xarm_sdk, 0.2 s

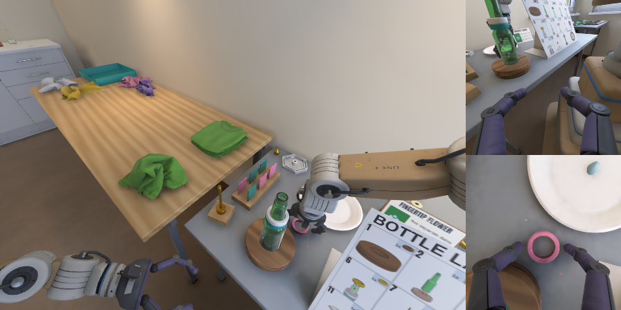R 461 -151 18, 25 -8 -97, -29 -96 0, 68, tips 0 -42 146, 0 42 147. L 220 137 77, 16 -93 -34, -99 -17 0, 55, tips 0 36 146, 0 -36 147. Base. Head 10 40. Camera 114 16 585, 75 13 -65, 17 -99 0
right.set_servo_cartesian([461.1, -151.3, 18.4, 179.9, -15.0, -16.7])
right.set_gripper_position(458)
right.move_thumb(0.0, -42.2, 145.8)
right.move_index(0.0, 42.4, 146.5)
left.set_servo_cartesian([219.6, 137.2, 77.0, -179.4, -70.0, -81.0])
left.set_gripper_position(373)
left.move_thumb(0.0, 36.4, 146.0)
left.move_index(0.0, -35.5, 146.6)
base.move(0.0, 0.0, 0.0)
head.move(9.9, 40.0)

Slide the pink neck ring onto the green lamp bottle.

right.set_servo_cartesian([461.2, -151.4, 18.5, 179.9, -15.0, -16.7])
right.set_gripper_position(399)
right.move_thumb(0.0, -37.2, 145.8)
right.move_index(0.0, 37.4, 146.5)
left.set_servo_cartesian([219.7, 137.3, 77.0, -179.5, -69.9, -80.9])
left.set_gripper_position(372)
left.move_thumb(0.0, 36.2, 146.0)
left.move_index(0.0, -35.9, 146.7)
base.move(0.2, 0.2, 0.0)
